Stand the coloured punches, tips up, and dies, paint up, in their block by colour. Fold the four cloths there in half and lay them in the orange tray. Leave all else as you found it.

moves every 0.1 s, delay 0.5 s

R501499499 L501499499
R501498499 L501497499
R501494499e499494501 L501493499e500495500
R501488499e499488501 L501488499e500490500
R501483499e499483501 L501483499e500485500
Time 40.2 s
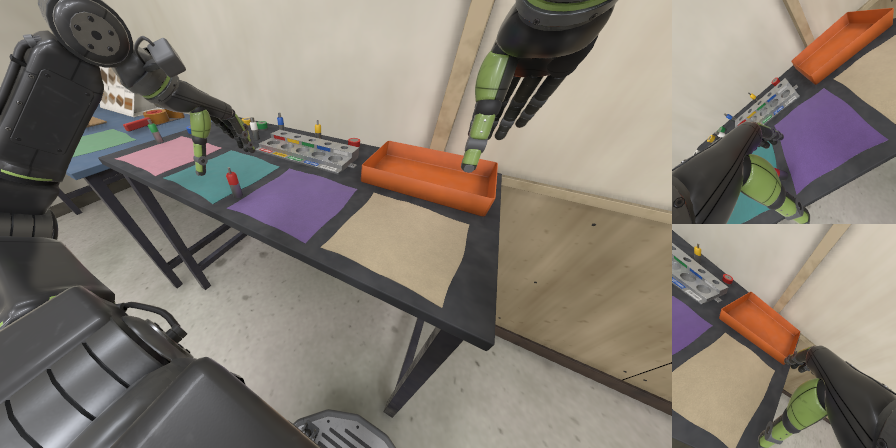C541 R545531316500600500550500586096t515488623i521606624m504606625r487607622l472604602e588505246 L446551352500600501450501414096t515512623i521394624m504394625r487393622l472396602e389555299 E530541

R501479499e498480501 L500478500e500481500
R501474499e497477500 L500473500e500476500
R500474499e497477500 L501474499e500476500
R500476499e498478501 L501476499e500478500
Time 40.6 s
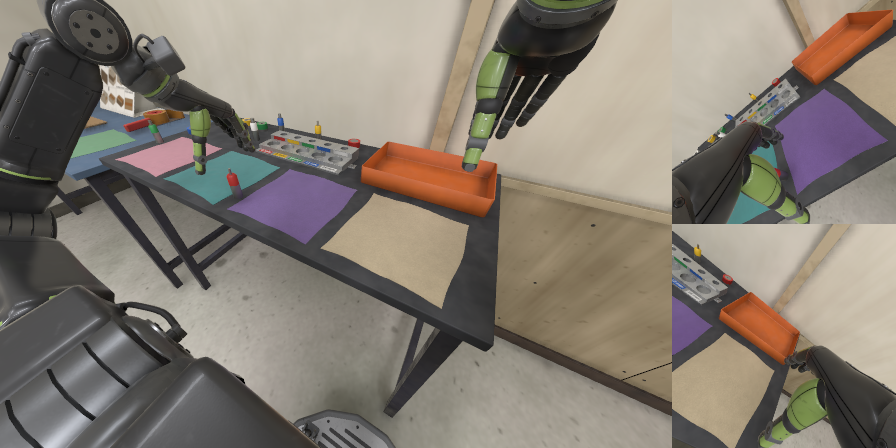C541 R545531316500600500550501586096t515488623i521606624m504606625r487607622l472604602e588505246 L446551352500600501450501414096t515512623i521394624m504394625r487393622l472396602e389555299 E530541

R501478499e499479501 L501478499e500480500
R501479499e499479501 L501479499e500480500
R501479499e499479501 L501478499e500480500
R501478499e499479501 L501476499e500479500
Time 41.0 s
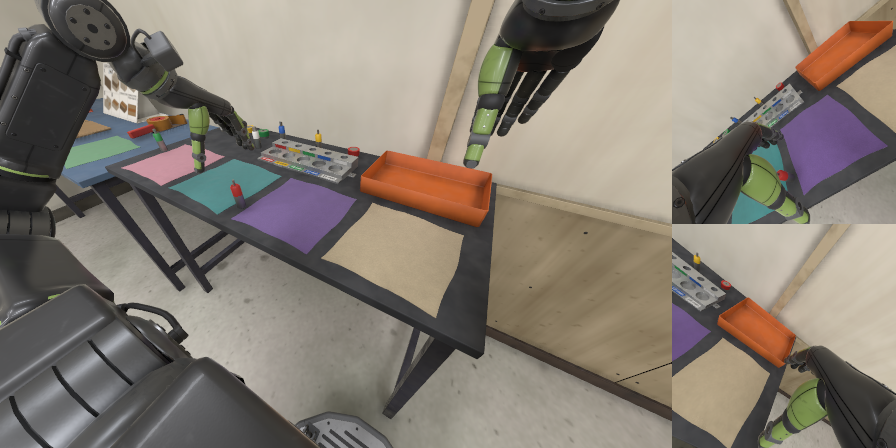C541 R545530316500600500550501586096t515488623i521606624m504606625r487607622l472604602e588505246 L446550352500600501450500414096t515512623i521394624m504394625r487393622l472396602e389553299 E530541

R501479499e499479501 L501479499e500481500
R501479499e499479501 L501479499e500481500
R500478499e499479501 L500478499e500480500
R500478499e499478501 L500477499e500480500
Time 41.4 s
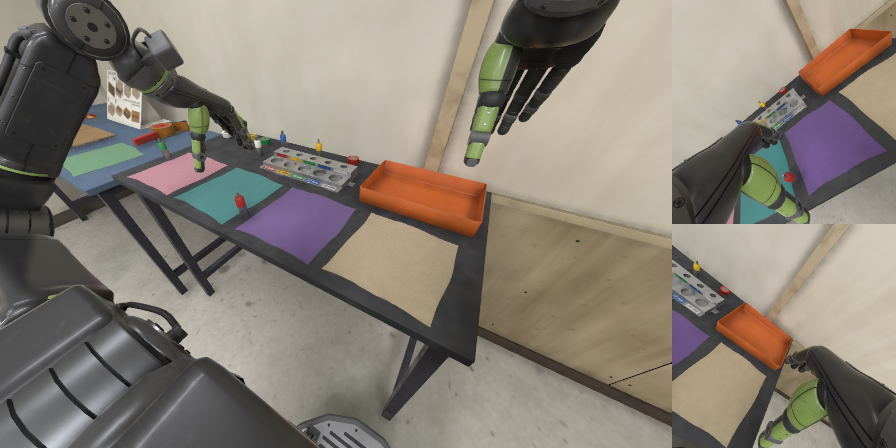C541 R545530316500600500550501586096t515488623i521606624m504606625r487607622l472604602e588505246 L446550352500600501450501414096t515512623i521394624m504394625r487393622l472396602e389553299 E530541

R501477498e499477500 L501476498e500479500
R501477498e499478500 L501477498e500479500
R501478498e499479501 L501477498e500480500
R500478499e499479501 L500478499e500480500
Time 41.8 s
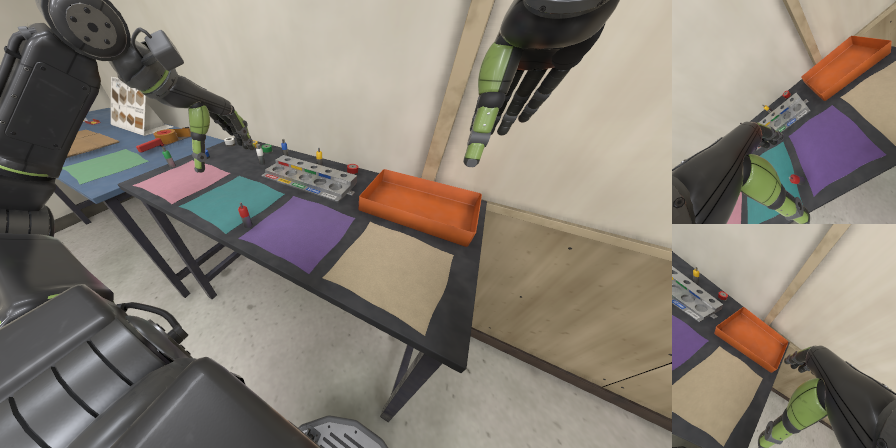C541 R545530316500600500550501586096t515488623i521606624m504606625r487607622l472604602e588505246 L446550352500600501450500414096t515512623i521394624m504394625r487393622l472396602e389553299 E530541

R500478499e499478501 L500479499e500480500
R500480499e500478501 L501479499e500482500
R501484498e501480501 L501483498e500485500
R501489498e501486501 L501488498e500491500
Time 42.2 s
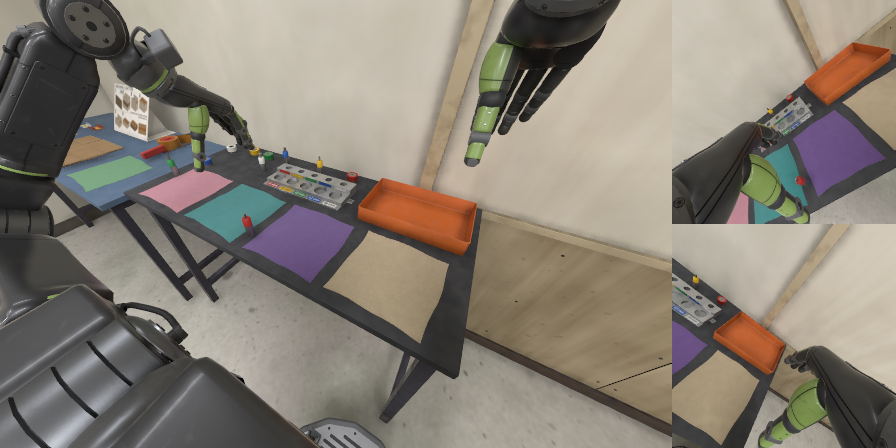C541 R545530316500600500550501586096t515488623i521606624m504606625r487607622l472604602e588505246 L446549352500600501450501414096t515512623i521394624m504394625r487393622l472396602e389553299 E530541

R501494498
hold
hold
hold
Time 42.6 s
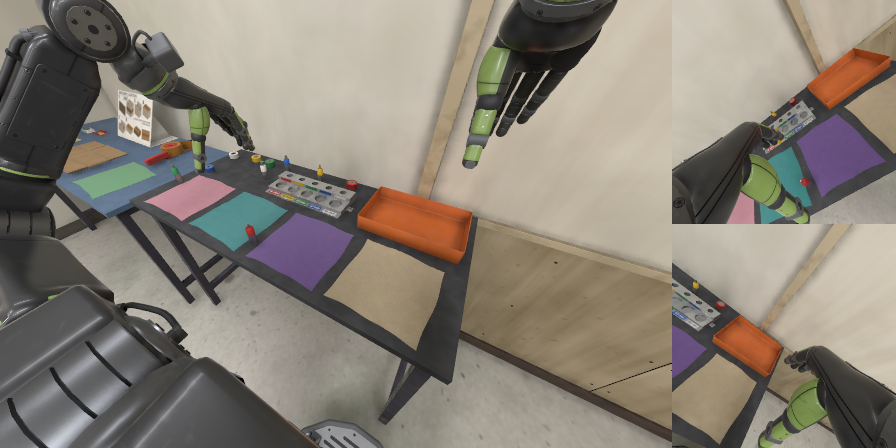C541 R545531316500600500550501586096t515488623i521606624m504606625r487607622l472604602e588505246 L446551352500600501450501414096t515512623i521394624m504394625r487393622l472396602e389555299 E530541

hold
hold
hold
Li501500500m501500500r500516501l500505502
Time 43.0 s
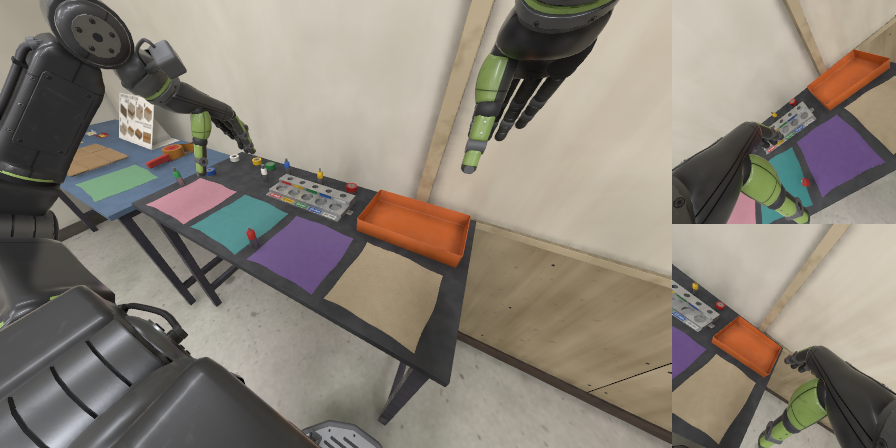C541 R545532316500600500550501586096t515488623i521606624m504606625r487607622l472604602e588505246 L446552352500600501450500414096t515512623i521394624m504394625r487393622l472396602e389555299 E530541

Li502500500r500543492l502529507
Lm502500500r502562465l506558491
Li502500500r503549448l507559464
Lr503523457l505534455
Lr501504479l501508466
Ll500500488
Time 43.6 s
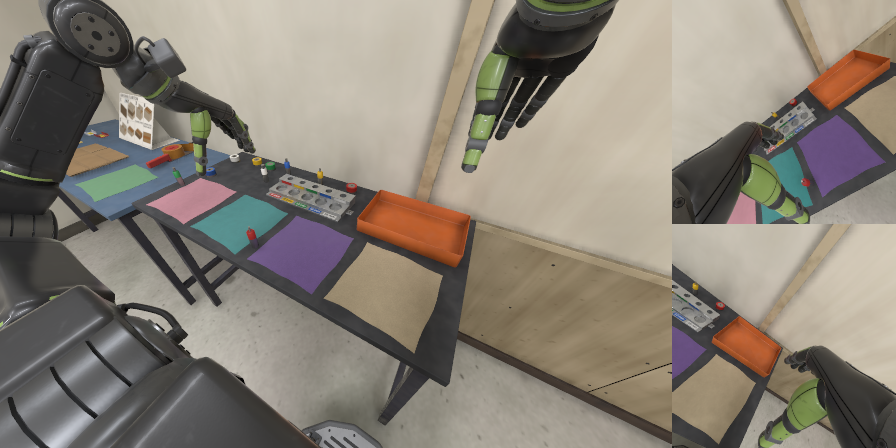C541 R545531316500600500550501586096t515488623i521606624m504606625r487607622l472604602e588505246 L446551352500600501450501414096t515512623i522395624m504394625r487402622l472399604e389555299 E530541

L500499499t500497501i500504501m500504500r500500496l500500495
L499506501500499500500t500488501i500515501m500512500
L497515504500498500500m500512500
L495525508500497500500t500487500i500511500m500512500
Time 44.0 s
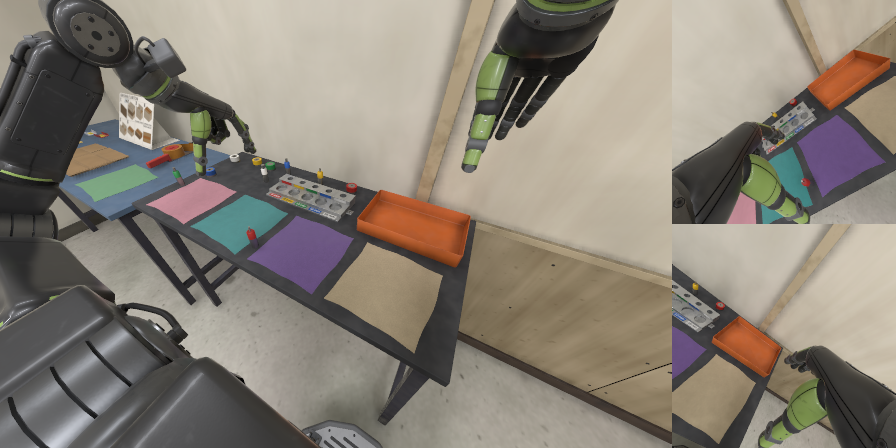C541 R545531316500600500550501586096t515488623i521606624m504606625r487607622l472604602e588505246 L446551352500600501450501414096t515512623i524395624m506394625r490460572l479462569e389555299 E530541

L493533511500496500500t500489500m500512500
L492538513500495500500t500494500i500505500m500505500
L492538513500495500500t500495500m500505500
L492538512500495501500t500498500i500499500m500501500
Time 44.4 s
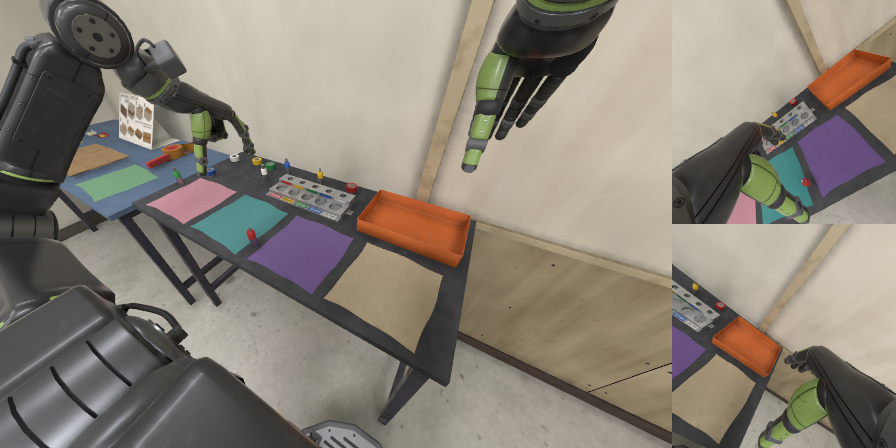C541 R545531316500600500550501586096t515488623i521606624m504606625r487607622l472604602e588505246 L445555353500600501451501413082t515502625i524408626m506404625r490460567l478461560e388558299 E530541

L493538512500495501500t500490500i500502500m500505499r500499498l501499498
L493537513500495500500t500497500m500501500r500500499l501500499
L492537513501495500500t500490500i499507500m500505500r500499498l500499498
L492538513501495500500t500504500i500501500m500499501r500500501l500500501
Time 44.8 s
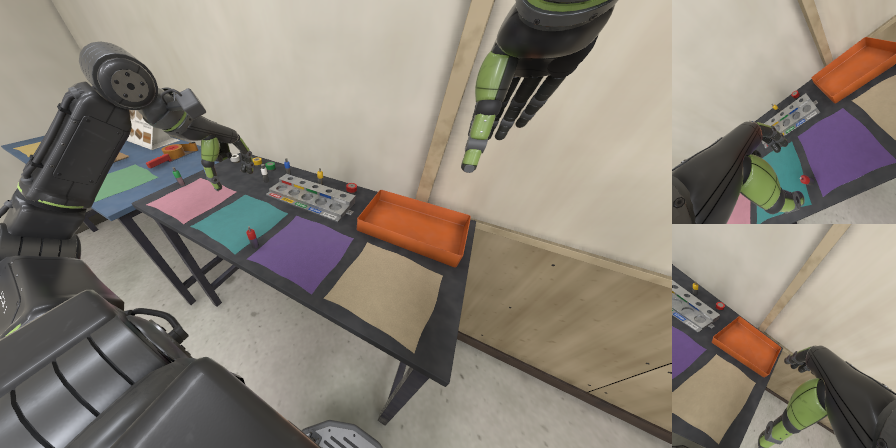C541 R545531316500600500550501586096t515488623i521606624m504606625r487607622l472604602e588505246 L442571359500600500457500410065t515493624i524414626m506413625r490460567l478461560e389572298 E530541

L492538512500495500500
L492537512500495500500
L493537513500495500500
L494530510500496500500
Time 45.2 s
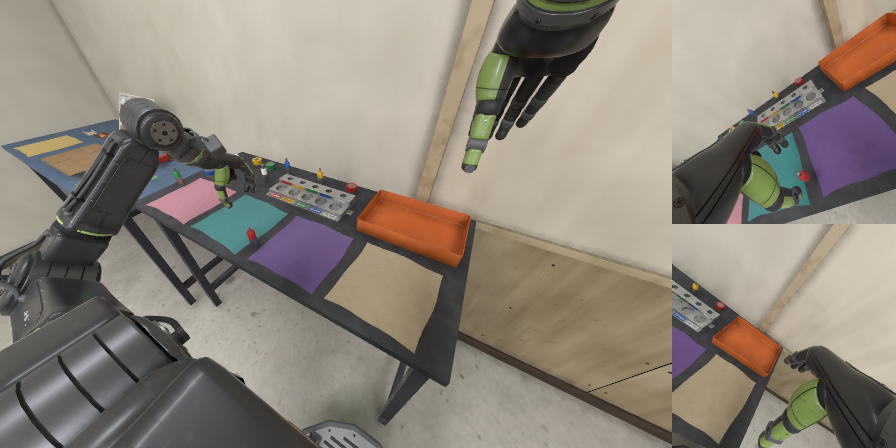C541 R545531316500600500550501586096t515488623i521606624m504606625r487607622l472604602e588505246 L439585365500600500463500407057t515487624i524415626m506416625r490460565l479461559e390583294 E530541

L496521507501497501500
L498511503
hold
hold
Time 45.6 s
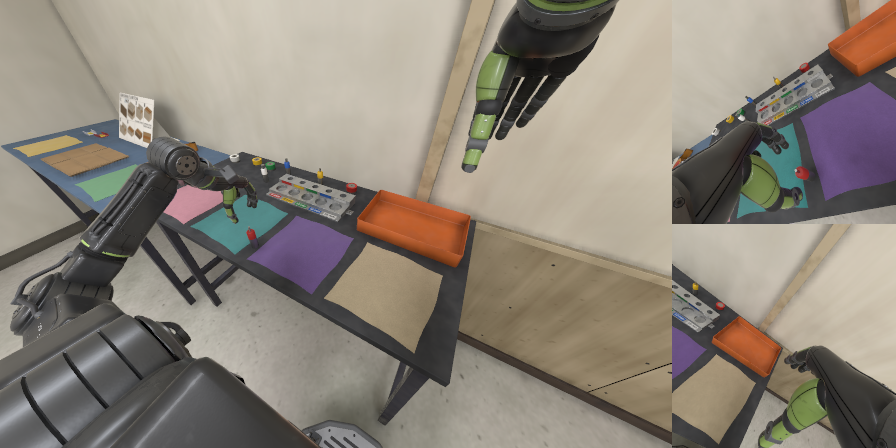C541 R545531316500600500550501586096t515488623i521606624m504606625r487607622l472604602e588505246 L435603371500600500470500405060t515490624i524416626m506416626r490460566l479461560e392591291 E530541

hold
hold
hold
hold
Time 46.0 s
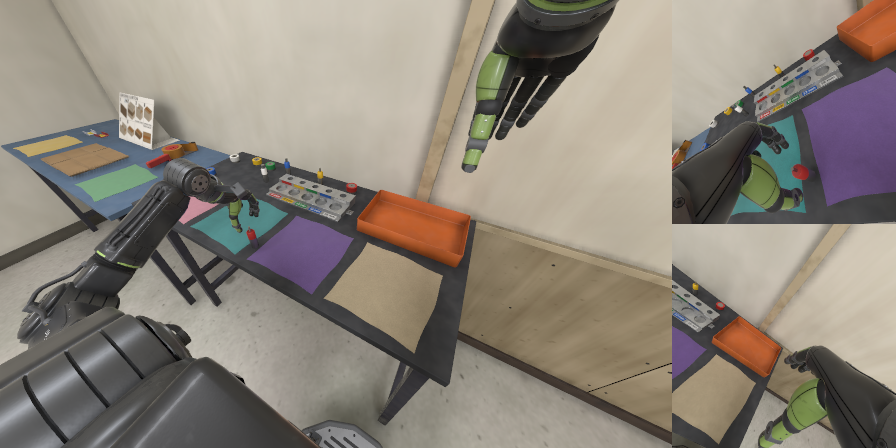C541 R545531316500600500550501586096t515488623i521606624m504606625r487607622l472604602e588505246 L434611374499600500473500404060t515491624i524416626m506416626r490460566l479461560e393593290 E530541

L501497498
hold
L501497498
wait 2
L498503502t500495500i500505500m500505500
L497509504
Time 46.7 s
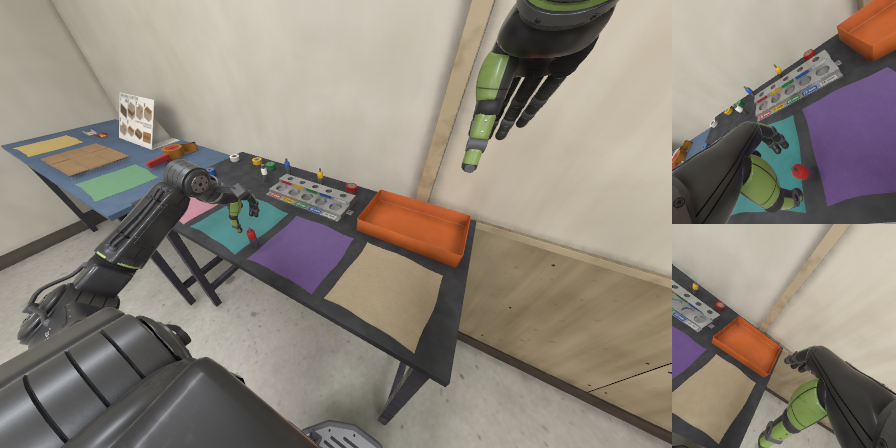C541 R545531316500600500550501586096t515488623i521606624m504606625r487607622l472604602e588505246 L434611374499600500473500404060t515491624i524416626m506416626r490460566l479461560e392593290 E530541

L497515504t500495500i500505500m500505500
L498520503i500501500m500502499
L499523501t500489498i500506499m500506498r500500498l500500498
L500522499t500497500i500502500m500503500r500500499l500500499
L500517498t501489499i499507499m500506499r500500498l500500498
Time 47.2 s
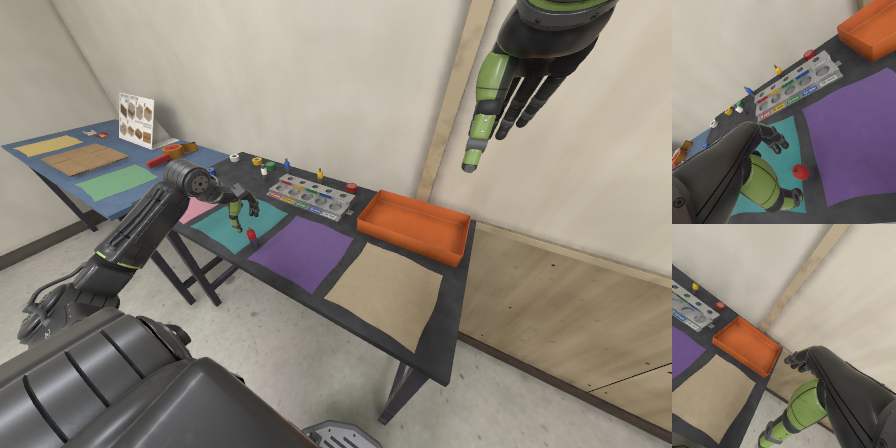C541 R545531316500600500550501586096t515488623i521606624m504606625r487607622l472604602e588505246 L433612375499600500473500404056t515489624i524418626m506418626r490460566l479461560e393594290 E530541

L500512498t500504501i500498500m500498501r500500501l500500501
Li500498500
L501501499
hold
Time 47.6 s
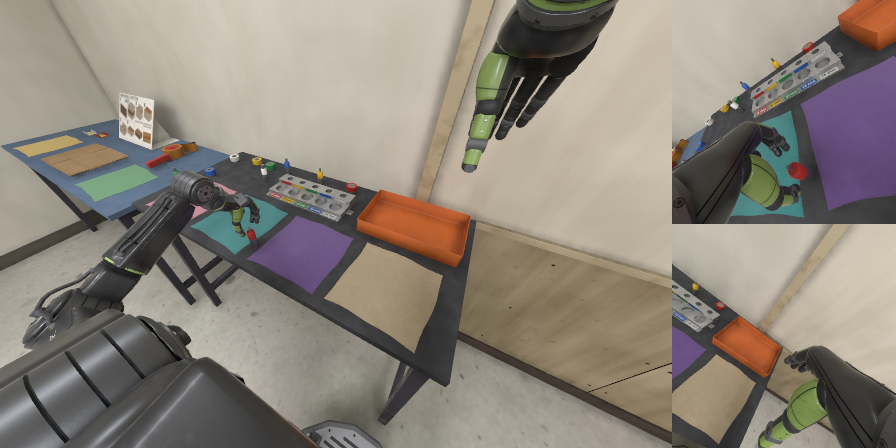C541 R545531316500600500550501586096t515488623i521606624m504606625r487607622l472604602e588505246 L432621376499600500473500404043t515481624i524423625m506424624r490460565l479461559e394597288 E530541

hold
Lt500494500i500504500m500505500
hold
Li500504500m500505500
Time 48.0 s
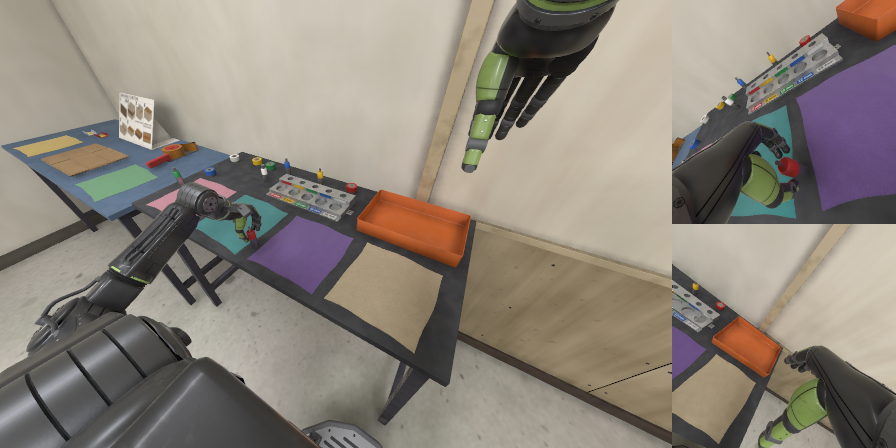C541 R545531316500600500550501586096t515488623i521606624m504606625r487607622l472604602e588505246 L432626376499600500473500404044t515482624i523423625m506423625r490460566l479461559e394599287 E530541

Lt500495500i500504500m500505500
Lt500496500i500504500m500505500
Lt500496500i500504500m500505500
Lt500496500i500504500m500505500
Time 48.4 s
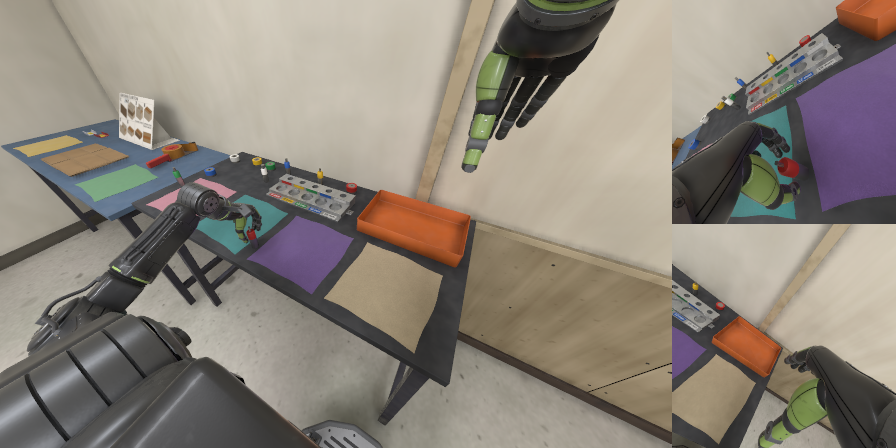C541 R545531316500600500550501586096t515488623i521606624m504606625r487607622l472604602e588505246 L432626376499600500473500404039t515479625i524426625m506426625r490460566l479461559e394599287 E530541

Lt500495500i500504500m500505500
Lt499500500i500504500m500505500
Lt500501500i500504500m500505500
Li500504500m500505500
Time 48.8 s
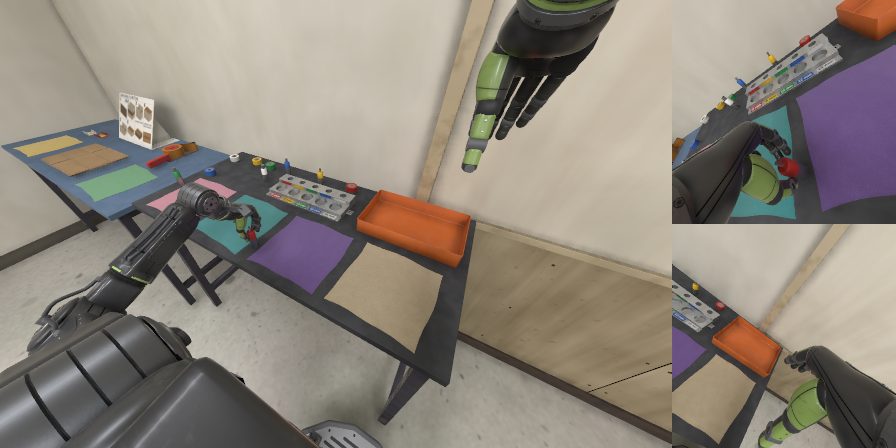C541 R545531316500600500550501586096t515488623i521606624m504606625r487607622l472604602e588505246 L432626376499600500473500404028t515474625i523431625m506433625r490460566l479461559e394599287 E530541

Li500504500m500506499
Li500505500m500500499
Li500505500
Lt500493499i500501500m500503499
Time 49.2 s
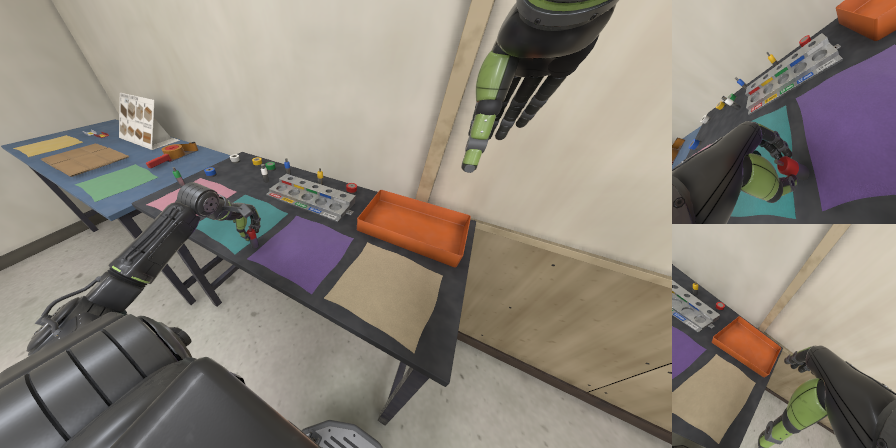C541 R545531316500600500550501586096t515488623i521606624m504606625r487607622l472604602e588505246 L432626376499600500473500404022t515474625i523435625m506438626r490460566l479461559e394599287 E530541

Lt501485496i499504498m500507498r500500498l500500498
Lt501485496r500500497l501500497
Lt501485496i499507497m500508497
Lt501485496i499508498r500500497l501499497
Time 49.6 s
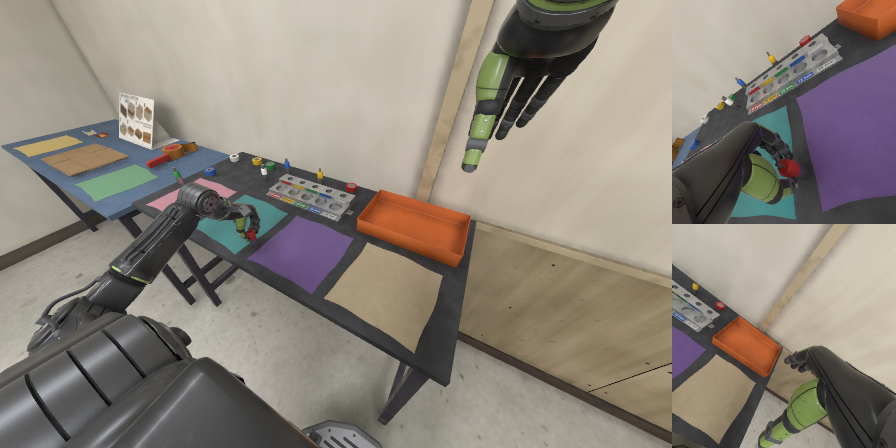C541 R545531316500600500550501586096t515488623i521606624m504606625r487607622l472604602e588505246 L432626376499600500473500404021t515475625i524439626m506439625r490460566l479461559e394599287 E530541

Lm500509497r500500497
Li498508498l500500498
L501497498r500500497l500500498
L500490498
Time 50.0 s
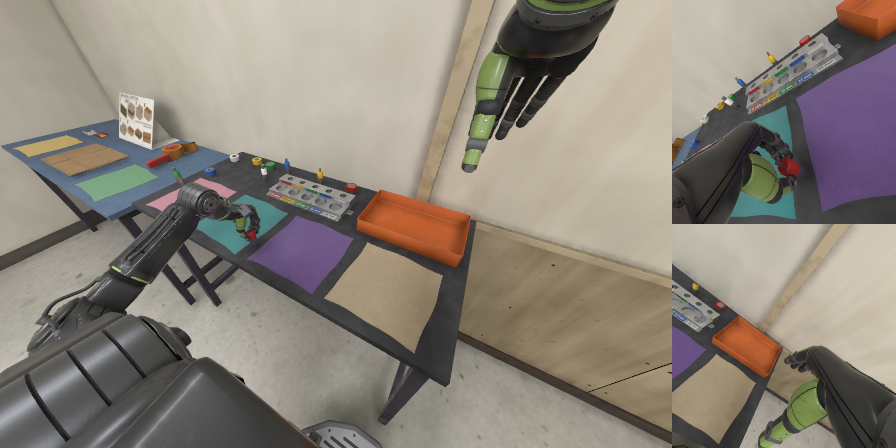C541 R545531316500600500550501586096t515488623i521606624m504606625r487607622l472604602e588505246 L432626376499600500473500404018t515472624i524438625m506440625r491460563l479461557e394599287 E530541

L500480499t501484496m499508496r499500497l500499498
L503470498t501482495i499509497m499509496r499499498l500499498
L506464496t502480494i499510496m499510495
L512463493500503499500t502478493i498511496m500511495r500499499
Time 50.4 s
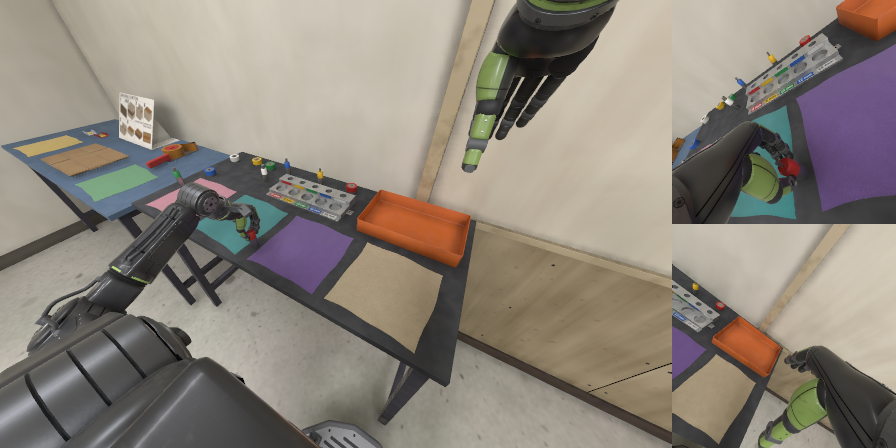C541 R545531316500600500550501586096t515488623i521606624m504606625r487607622l472604602e588505246 L432626376499600500473500404018t515472624i524438626m507441626r491460560l479460554e394599286 E530541

L516466489500505499500r500499499l500499499
L520469487500506500500
L522470486500506500500r500499499
L524471485500506500500
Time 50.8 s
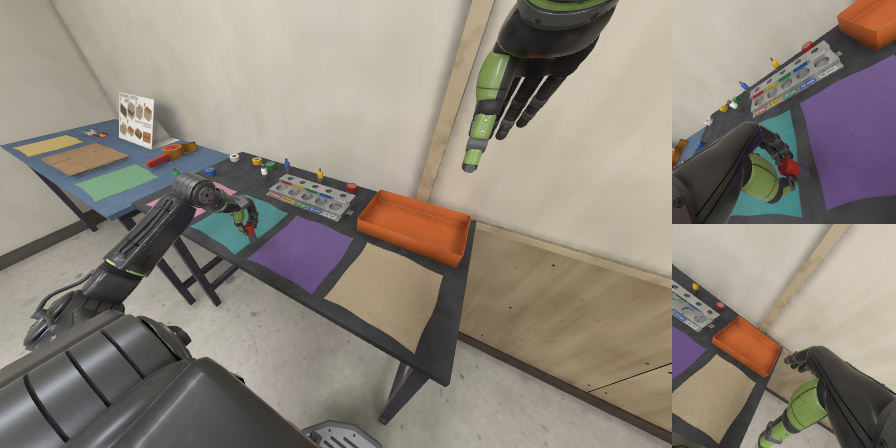C541 R545531315500600500550501586096t515488623i521606624m504606625r487607622l472604602e589505246 L434615375499600500473500404017t515472624i524439625m506441625r490459558l478459552e393595289 E530541

L525473484500505500500
L526477483500505500500e496479508
L527481482500505500500
L529487480500504499500
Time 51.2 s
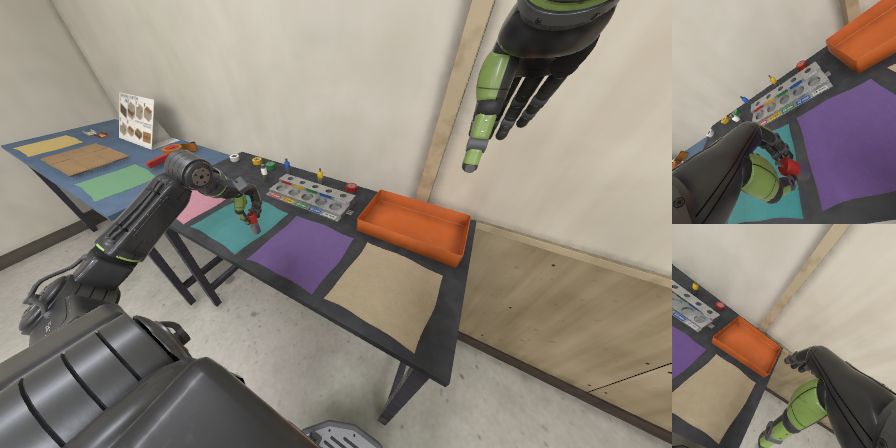C541 R545531315500600500550501586096t515488623i521606624m504606625r487607622l472604602e588505246 L442602371500600500465500406017t516472624i524439625m506441625r490458557l478458551e392589293 E530541

L531491478500504499500
L532493478500504500500
L533493478500504500500
L532494478500503499500
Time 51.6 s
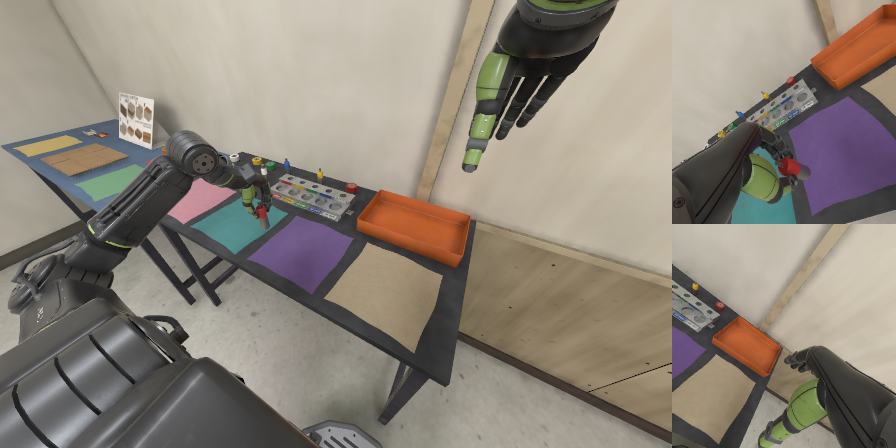C541 R545531315500600500550501586096t515488623i521606624m504606625r487607622l472604602e588505246 L454593363499600500458500409017t516472624i524439625m506441625r490458556l478458551e391580297 E530541

L530495478500503499500e500423498
L524495482
L519497486500502499500
L510497494
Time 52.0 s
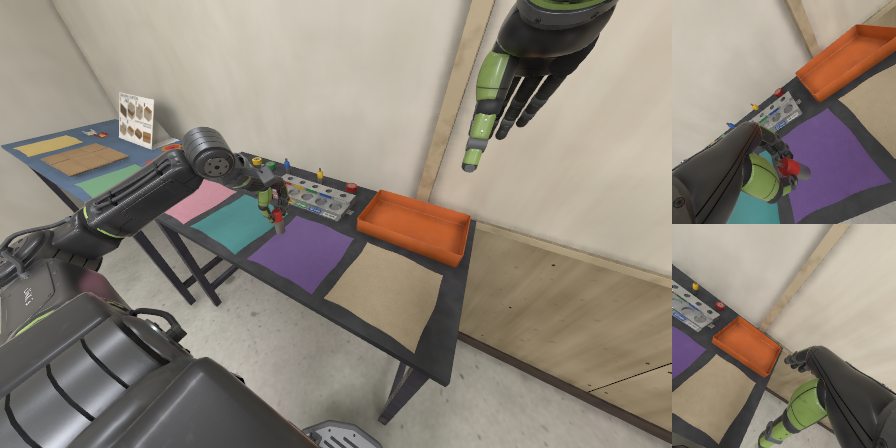C541 R545531315500600500550501586096t515488623i521606624m504606625r487607622l472604602e588505246 L466591355499600500453500412017t516472624i524439625m506441625r490458556l478458551e390567300 E530541

L503498498
hold
hold
hold
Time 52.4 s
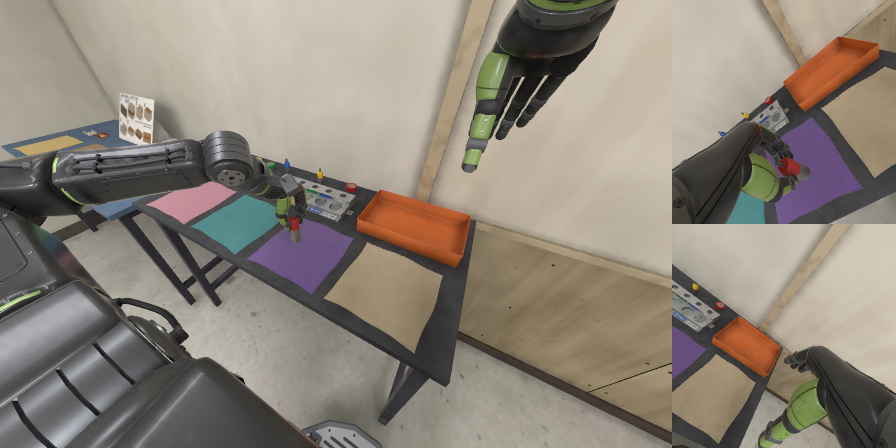C541 R545531315500600500550501586096t515488623i521606624m504606625r487607622l472604602e588505246 L476590348499600500450500413017t516472624i524439625m506441625r490458556l478458551e391542300 E530541

B501503500
Lt500479493i498510496m499511494r500499499 B502508500
B504513500
B506519500
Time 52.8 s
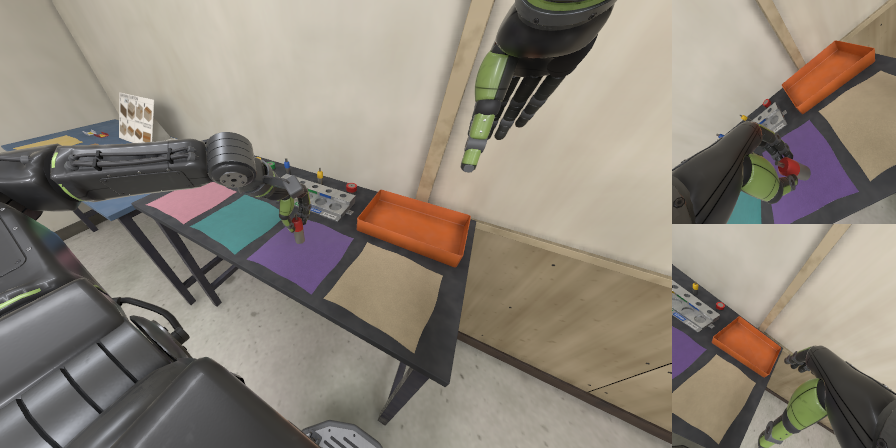C541 R544531316500600499550501586096t515488623i521606624m504606625r487607622l472604602e588505246 L477590347500600500450500413017t516472624i524439625m506441625r490458556l478458551e392541300 E530541

B507525500
B509530500
B510534500
B512539500
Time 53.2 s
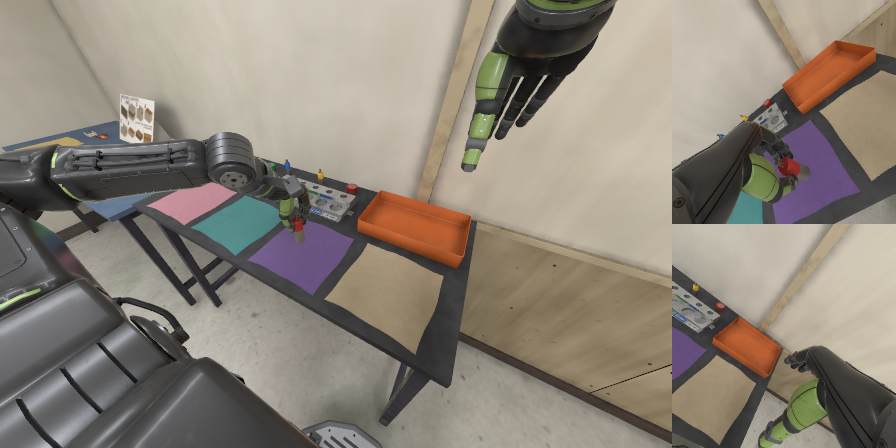C541 R544531316499600500550501586096t515488623i521606624m504606625r487607622l472604602e587505247 L476590348500600500450500413017t516472624i523438625m506441625r490457556l478458551e391542301 E530541

B513543500
B514547500
B514550500
B516553500
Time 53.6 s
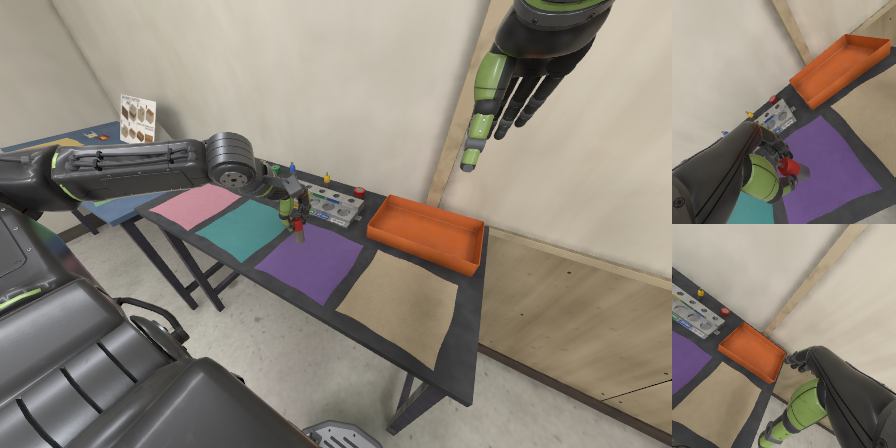C541 R544531316500600500550501586096t515488623i521606624m504606625r487607622l472604602e588505247 L476590348500600500450500413017t515472624i523438625m506441625r490457556l478458551e391542300 E530541

B517556500
B517558500
B517560500
B518561500
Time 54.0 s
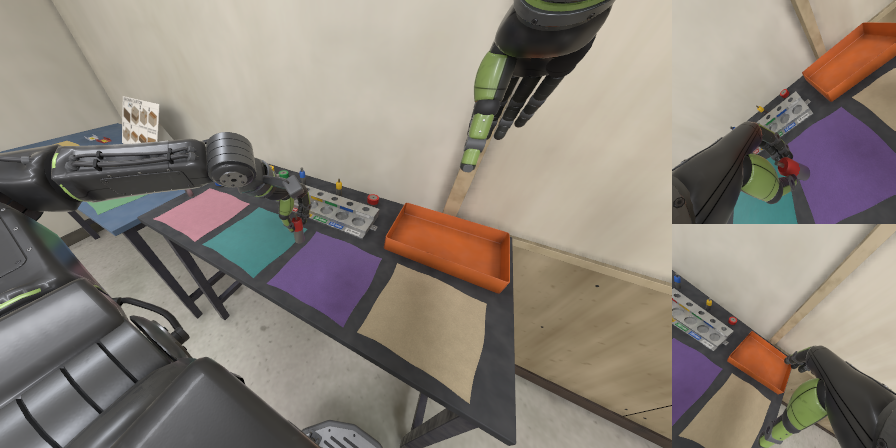C541 R544531316500600500550501586096t515488623i521606624m504606625r487607622l472604602e587505246 L476590348500600500450500413017t515472624i523438625m506441625r490457556l478458551e391542300 E530541

B518561500
B518561500
B518561500
B518560500
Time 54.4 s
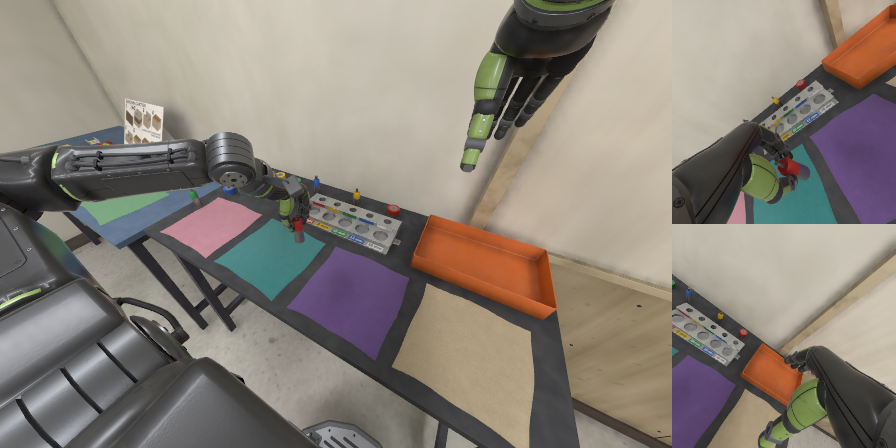C541 R544531316500600500550501586096t515488623i521606624m504606625r487607622l472604602e588505246 L476591347500600500450500413017t515472624i523438625m506441625r490457556l478458551e391542300 E530541

B517558500
B517556500
B516554500
B515551500
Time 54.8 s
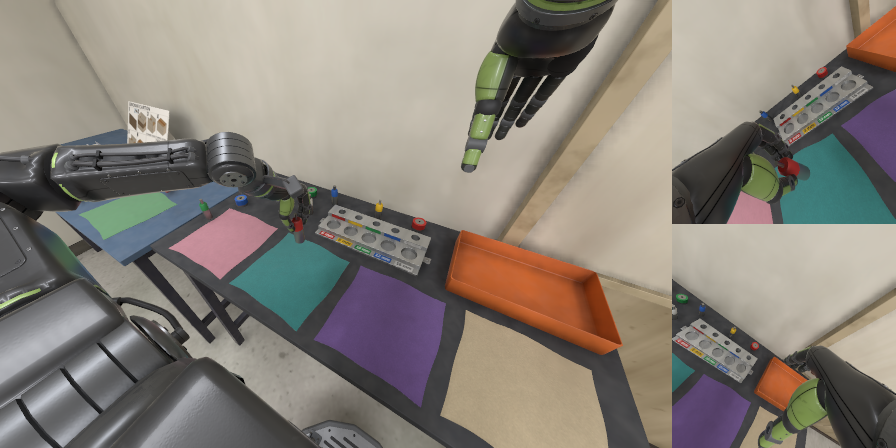C541 R545531315500600500550501586096t515488623i521606624m504606625r487607622l472604602e588505246 L477590347500600500450500413017t515472624i523438625m506441625r490457556l478458551e392541300 E530541

B514547500
B513543500
B512539500
B510535500
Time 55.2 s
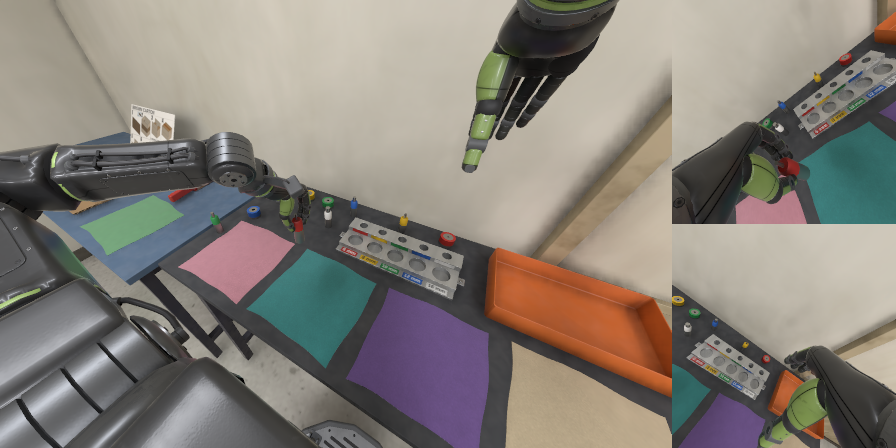C541 R545531315500600499550501586096t515488623i521606624m504606625r487607622l472604602e591505243 L477590347500600500450500413017t515472624i523438625m506441625r490457556l478458551e394541298 E530541

B509530500
B507525500
B506520500
B504514500
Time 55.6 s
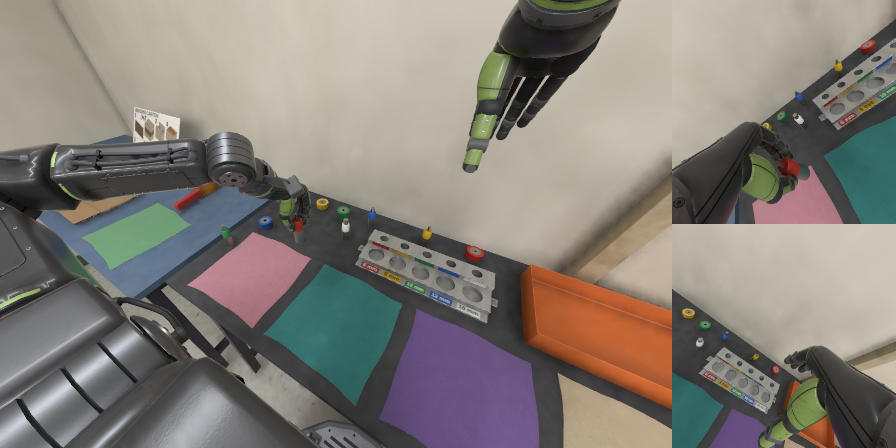C541 R545531315500600499550501586096t515488623i521606624m504606625r487607622l472604602e589505245 L477590347500600500450500413017t515472624i523438625m506441625r490457556l478458551e392541300 E530541

B502508500
hold
hold
L501497498t499480494i499510497m500512494
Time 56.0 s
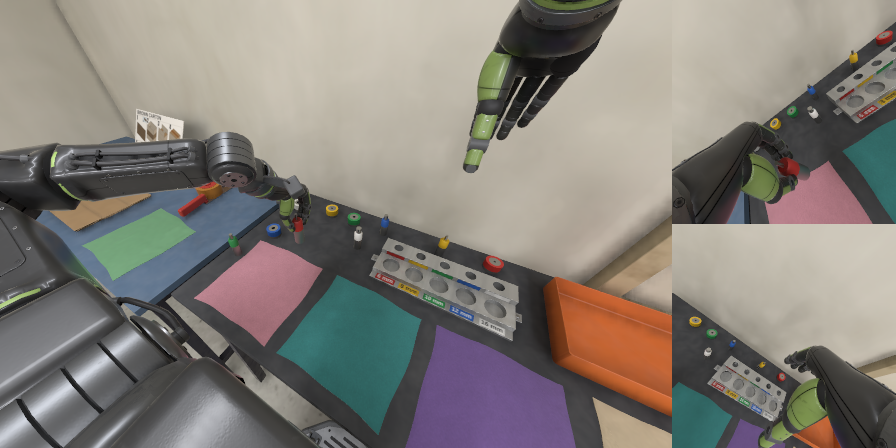C541 R545531315500600499550501586096t515488623i521606624m504606625r487607622l472604602e589505245 L477590347500600500450500413017t515472624i523438625m506441625r490457556l478458551e392541299 E530541

hold
hold
hold
hold
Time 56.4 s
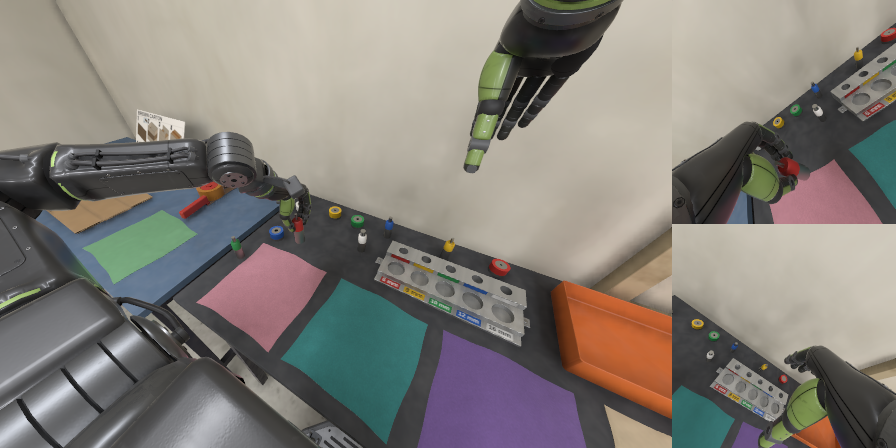C541 R545531315500600500550501586096t515488623i521606624m504606625r487607622l472604602e589505245 L477590347500600500450500413017t515472624i523438625m506441625r490457556l478458551e392541300 E530541

Lt501479493
hold
hold
E497500
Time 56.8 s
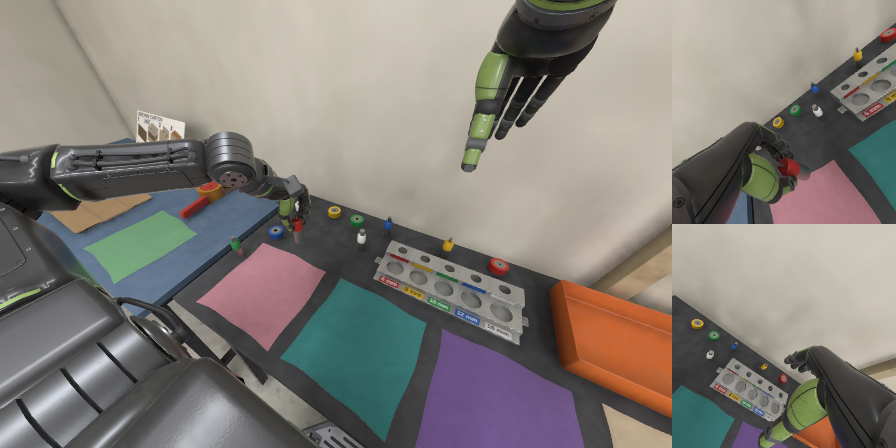C541 R544531316500600499550501586096t515488623i521606624m504606625r487607622l472604602e588505246 L477590347500600500450500413017t514472624i524439625m507441625r490457556l478458551e392541300 E530541

E479502
Lt502479494i498509497m499513493 E452505
E427508
E421509
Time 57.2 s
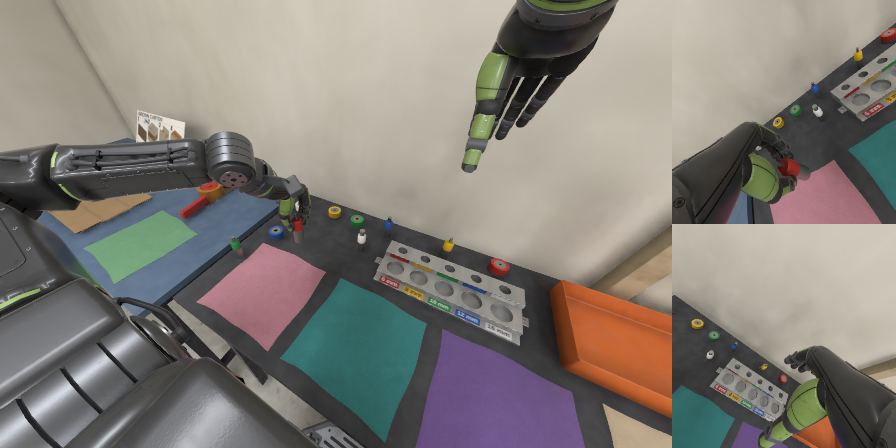C541 R544531316500600500550501586096t515488623i521606624m504606625r487607622l472604602e588505246 L477590347500600500450500413017t514472624i524439625m507441625r490457556l478458551e392541300 E530541

E438507
hold
hold
hold
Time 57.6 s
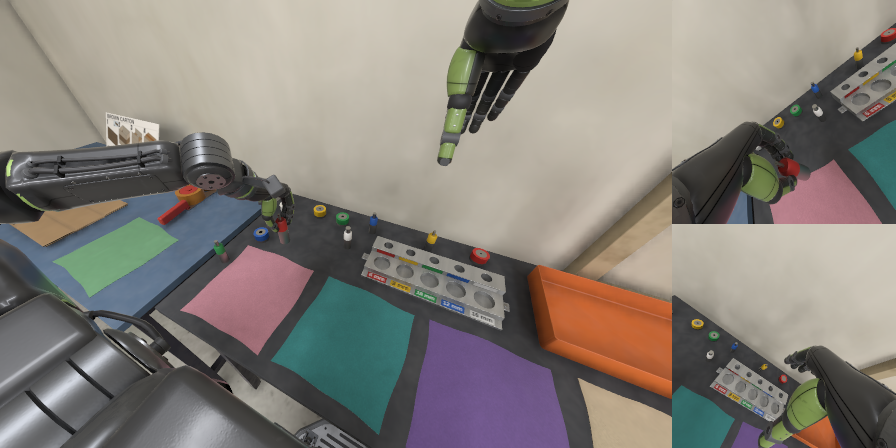C542 R530531322500600499536501593096t515488623i521606624m504606625r487607622l472604602e584505260 L458590342500600500464500407017t515472624i524439625m507441625r490457556l478458551e381541282 E521542

hold
Lt503479493m498513493
hold
hold
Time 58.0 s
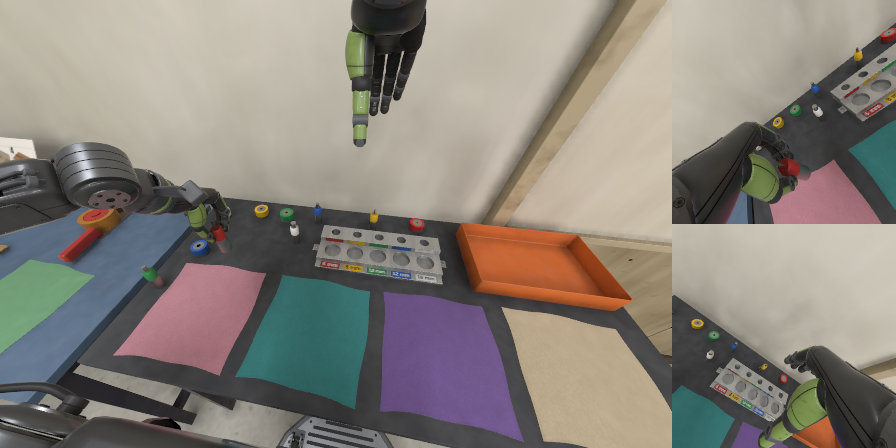C544 R509530326500600499516501599096t515488623i521606624m504606625r487607622l472604602e574504277 L434589331500600500485500401017t515472625i524439625m507441625r490457556l478458551e372540256 E509543

hold
Ri501500500r500489501l500498501
Ri502500500m501500500r500458494l502476507
Rm502500500r502436467l506446496 Lt500480494i498510496m500511494
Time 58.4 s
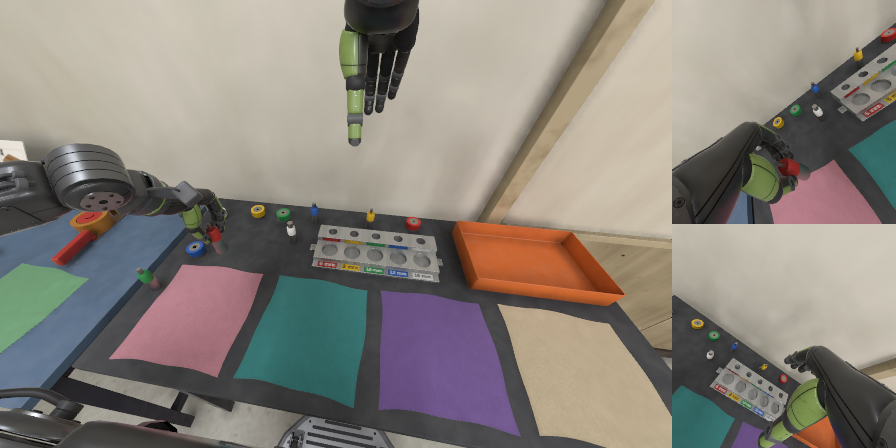C544 R508530326500600499515501599096t515488623i521606624m504606625r487607622l472604602e574504277 L433589331500600500485500401017t516472624i524439625m506442625r490457556l478458551e372540255 E509543

Ri502500500m502500500r503448447l507438468
Rr502475456l504461454
Rl502488463
Rl500501483
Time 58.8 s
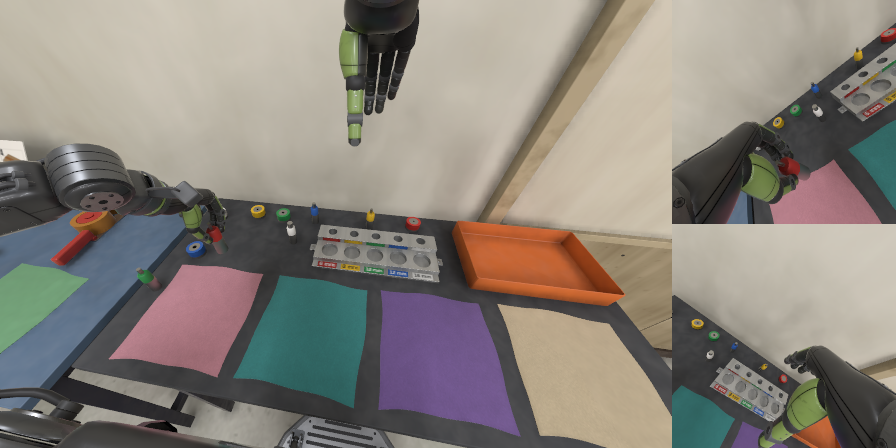C544 R508530326500600499515501599096t515488623i522605624m504606625r487591622l472598605e574504277 L433589331500600500485500401016t517472624i524438625m505442624r490457556l478458551e372540255 E509543

Rt500501500i500499500m500499500r500501495l501501494
R504504502t500512501i500485501m500488500
R510512507
R517521514t500514501i500488500m500488500
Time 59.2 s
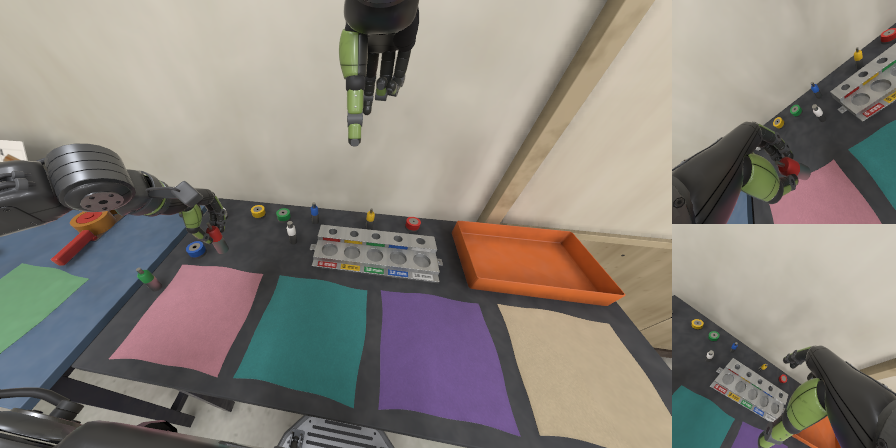C544 R508530326500600499515501599096t515488623i524605624m506606625r490539571l478538566e574504277 L433589331500600500485500401017t517472624i524439625m505443624r490457556l478458551e372540255 E509543

R522528520t500505500m500495500
R524532523t500504500m500495500 Lt499479494
R524533523t500504500i500498500m500498500r500500499
R524532522t500509501i500496501m500496500r500500498l500500498
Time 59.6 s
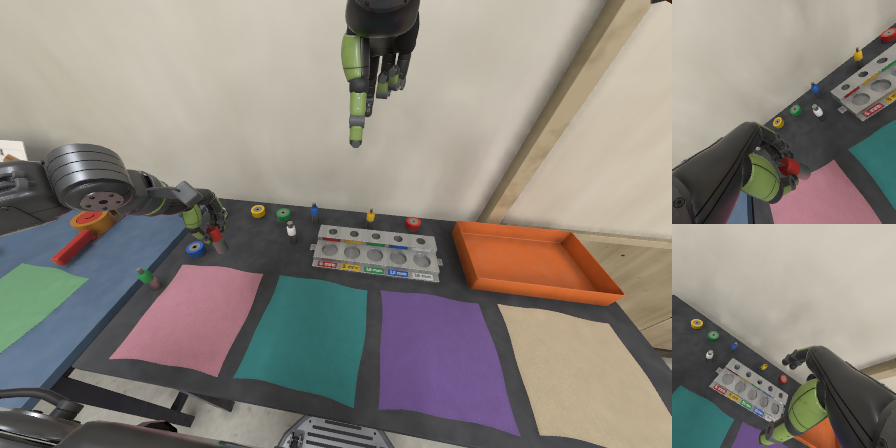C544 R510533328500600500515500599083t515497624i524593626m506597625r490540567l479539560e576506278 L433589331500600500485500401017t517472624i524439625m505443624r490457556l478458551e372540256 E509543

R524532522t500501500i500501500m500499500r500500499l500499500
R524533522i500502500
R524533522r500500501l500500501
R524532523t500498500
